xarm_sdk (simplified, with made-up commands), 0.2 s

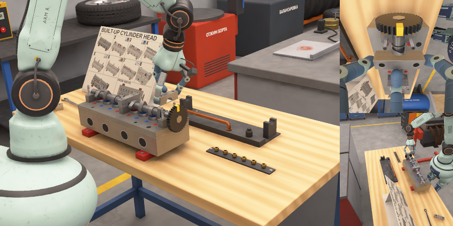R 287 -179 201, 7 33 -94, -73 66 18, 55, tips 0 -46 146, 45 29 148, 6 -3 134. Base. Camera -793 -885 655, 78 50 -38, 51 -86 -6
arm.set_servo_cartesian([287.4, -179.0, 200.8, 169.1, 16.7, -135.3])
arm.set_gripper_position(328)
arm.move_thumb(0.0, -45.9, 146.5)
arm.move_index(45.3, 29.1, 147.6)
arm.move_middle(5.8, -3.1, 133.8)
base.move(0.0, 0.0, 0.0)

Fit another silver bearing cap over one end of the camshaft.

arm.set_servo_cartesian([285.4, -182.0, 188.2, 169.9, 16.5, -134.5])
arm.set_gripper_position(240)
arm.move_thumb(0.0, -40.1, 145.9)
arm.move_index(39.9, 22.1, 147.4)
arm.move_middle(6.0, -3.2, 133.6)
